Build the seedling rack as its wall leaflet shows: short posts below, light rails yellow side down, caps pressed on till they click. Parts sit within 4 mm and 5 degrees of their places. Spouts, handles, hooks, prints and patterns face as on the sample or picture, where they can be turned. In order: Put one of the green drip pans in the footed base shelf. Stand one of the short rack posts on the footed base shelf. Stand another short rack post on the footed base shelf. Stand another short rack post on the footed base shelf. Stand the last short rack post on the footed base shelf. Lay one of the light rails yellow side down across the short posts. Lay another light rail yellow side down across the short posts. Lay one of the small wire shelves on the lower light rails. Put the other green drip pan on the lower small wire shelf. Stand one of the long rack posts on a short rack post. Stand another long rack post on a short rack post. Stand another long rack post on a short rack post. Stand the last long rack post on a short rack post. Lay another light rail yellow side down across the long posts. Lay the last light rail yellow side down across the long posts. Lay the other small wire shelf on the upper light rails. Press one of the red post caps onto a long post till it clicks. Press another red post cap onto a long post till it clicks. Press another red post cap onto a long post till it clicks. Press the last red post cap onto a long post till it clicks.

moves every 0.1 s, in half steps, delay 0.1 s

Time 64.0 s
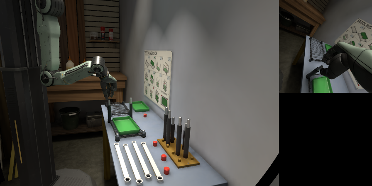C513 R451567533506599511526487596025t520534649i531578650m508578650r487549579e366539522

R530434467502520500500
R544442450502524500500
R555454435500528500500
R563466427500530500500
R567474423500530500500
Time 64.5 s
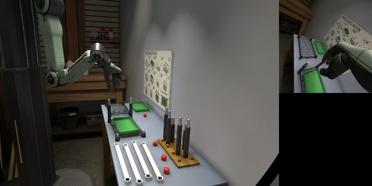C513 R462551520509599511546486588026t520534649i531578650m508579650r487549580e378540518

R571480423500530500500
R571486423500530500500
R570490421500530500500
R570494421498530500500
R573496423498530500500
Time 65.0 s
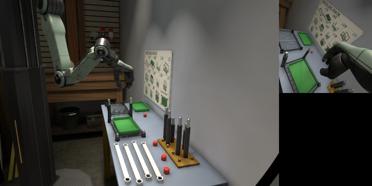C513 R481547498511599509569486571026t520534649i531578650m508579650r487549580e394537508

R573500423498530500500
R573502425500530498500
R573504425500530498500
R575506424498530498500
R577510428498530498500
